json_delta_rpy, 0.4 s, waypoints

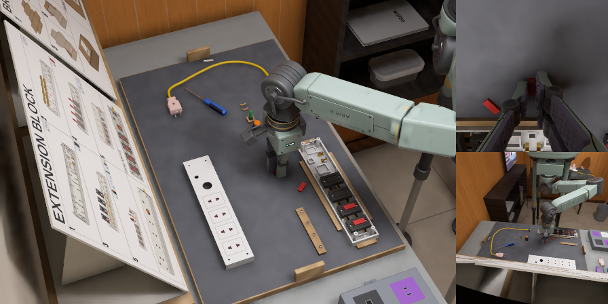R 640 42 38, 0 0 -100, 6 -100 0, 9. Base. Camera 972 861 1124, -17 -63 -76, -96 28 -2

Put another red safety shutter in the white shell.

{"arm": {"position": {"x": -13.2, "y": 14.3, "z": 43.7}, "rotation": {"roll": 0.1, "pitch": 0.0, "yaw": 0.0}, "grip": 0.06}, "base": {"forward": 0.1, "left": 0.0, "turn_left": 0.0}}
